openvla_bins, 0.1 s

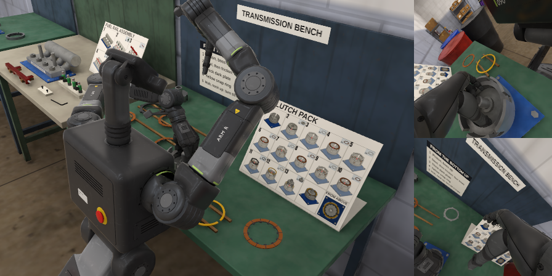R 37 -230 1159, -2 84 54, 72 -36 59, 96, tips 15 -12 123, 21 106 124, 4 106 125, -13 107 122, -28 104 102. L -84 76 1306, 1 86 52, -53 -44 73, 47, tips 4 1 124, 13 -80 126, 5 -40 64, -10 -37 59, -21 -38 54. Base. Camera 1713, 2 -84 -55

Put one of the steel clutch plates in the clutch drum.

128 128 128 128 128 128 255 128 128 128 128 128 128 128 128 128 128 128 128 128 128 128 128 129 128 128 128 128 216 128 128 128 128 128 128 128 128 128 128 128 128 128 128 128 128 128 128
